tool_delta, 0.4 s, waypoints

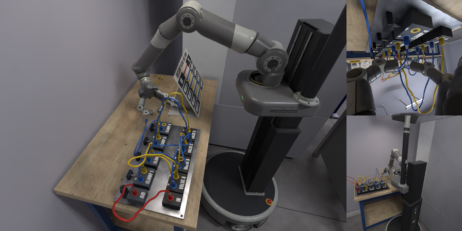R -107 622 744, 31 54 -78, 95 -16 27, 21, tips 0 -23 158, 30 122 159, 0 21 160, -30 124 157. Base. Camera 747, -1 65 76, 100 2 0

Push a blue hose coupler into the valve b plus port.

R507472468502549497501t500500500i500504496m500500500r500500500 B500500500
